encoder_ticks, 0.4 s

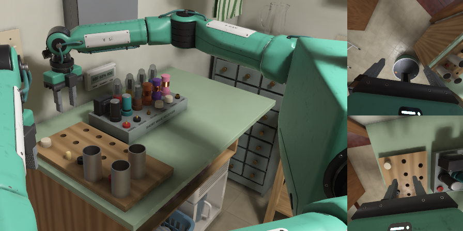R joints 92 37 -99 59 -85 84 48, 752 -360 1051, 0 0 -100, -44 -90 0, 42. L joints 91 31 -80 91 -89 101 -120, 622 135 1165, 0 0 -100, 0 -100 0, 110. Torso joints 731. Base. Camera 310 555 1572, 9 -87 -49, -99 -14 6
3090,2473,925,2725,1078,3003,2592,42,3089,2404,1138,3087,1040,3194,685,110,731,0,0,2048

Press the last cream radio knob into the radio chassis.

3035,2312,931,2496,1079,2975,2545,42,3089,2404,1138,3088,1041,3195,686,110,731,0,0,2048
